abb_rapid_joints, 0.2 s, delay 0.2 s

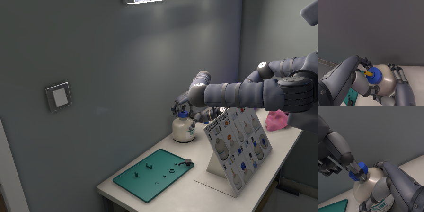R joints 75 10 -122 74 -23 -39 -158, 648 98 85, 31 87 -39, 94 -34 0, 96, tips 14 -19 119, 21 109 122, 4 110 123, -12 108 121, -28 104 102. L joints 81 18 -90 77 46 -93 104, 644 106 150, 0 -1 -100, -74 -68 1, 58, tips 15 -10 124, 23 -83 125, 6 -83 125, -10 -40 66, -21 -39 59. Torso joints 727. Base. Camera -217 1121 775, 66 -64 -40, -71 -70 -6
T_ROB_R: MoveAbsJ [75.4,10.4,-121.7,74.2,-23.5,-38.8,-158.4], vmax, fine, tool0;
T_ROB_R: g_MoveTo 96.0;
T_ROB_R: Set_thumb [14.3,-18.7,119.5];
T_ROB_R: Set_index [21.5,109.3,121.8];
T_ROB_R: Set_middle [4.4,109.6,122.9];
T_ROB_R: Set_ring [-11.9,108.5,121.0];
T_ROB_R: Set_little [-28.1,104.0,102.2];
T_ROB_L: MoveAbsJ [80.8,17.5,-90.5,77.3,46.3,-93.2,103.6], vmax, fine, tool0;
T_ROB_L: g_MoveTo 58.2;
T_ROB_L: Set_thumb [15.0,-10.0,124.1];
T_ROB_L: Set_index [23.5,-83.4,125.4];
T_ROB_L: Set_middle [6.3,-83.0,125.1];
T_ROB_L: Set_ring [-10.0,-40.3,66.2];
T_ROB_L: Set_little [-21.5,-38.7,59.4];
Set_torso [727.1];
Set_base [0.0,0.0,0.0];

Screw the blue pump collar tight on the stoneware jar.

T_ROB_R: MoveAbsJ [75.4,10.2,-121.7,74.0,-23.3,-38.6,-158.3], vmax, fine, tool0;
T_ROB_R: Set_thumb [12.1,-8.4,121.7];
T_ROB_R: Set_index [20.2,95.1,125.6];
T_ROB_R: Set_middle [5.3,104.1,123.9];
T_ROB_R: Set_ring [-11.0,100.8,122.9];
T_ROB_R: Set_little [-28.1,104.9,102.3];
T_ROB_L: MoveAbsJ [79.2,5.3,-85.7,55.9,49.3,-108.4,122.6], vmax, fine, tool0;
T_ROB_L: g_MoveTo 47.4;
T_ROB_L: Set_thumb [15.1,-11.9,124.1];
T_ROB_L: Set_index [23.5,-74.8,125.4];
T_ROB_L: Set_middle [6.2,-74.5,125.1];
T_ROB_L: Set_ring [-10.1,-40.2,65.9];
T_ROB_L: Set_little [-21.2,-38.8,59.5];
Set_base [-0.1,0.0,0.0];
